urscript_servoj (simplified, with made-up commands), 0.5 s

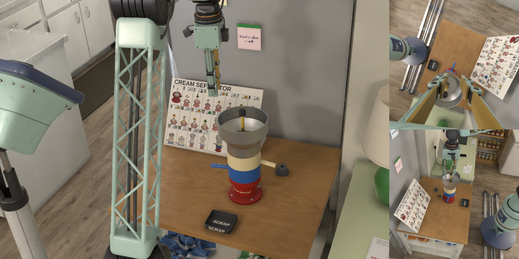R joints 21 19 92 -1 69 -97, 690 -259 1189, -1 -1 -100, 97 -24 0, 42. Torso joints 24. Base. Camera -825 -172 1992, 84 0 -54, -6 -100 -8
servoj([0.3676, 0.3298, 1.6041, -0.0139, 1.2081, -1.6866])
rq_move(195)
set_torso([0.024])
set_base([0.000, 0.000, 0.0000])

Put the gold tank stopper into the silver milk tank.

servoj([0.3385, 0.3375, 1.5931, 0.0021, 1.2120, -1.6645])
set_base([0.000, 0.000, -0.0002])
